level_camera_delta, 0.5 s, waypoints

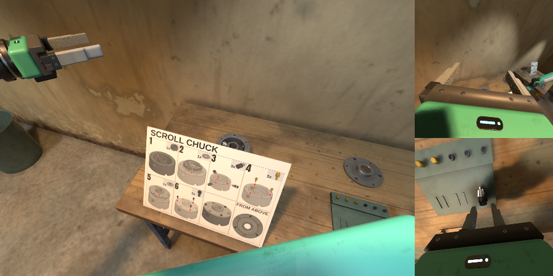R 555 643 139, -1 100 0, 95 1 -31, 34. L -248 182 408, 80 7 60, 60 -14 -79, 110. Base. Camera 691, 0 76 65, 100 0 0

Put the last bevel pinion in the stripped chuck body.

R499522500500500500466 L500500500 B500500500
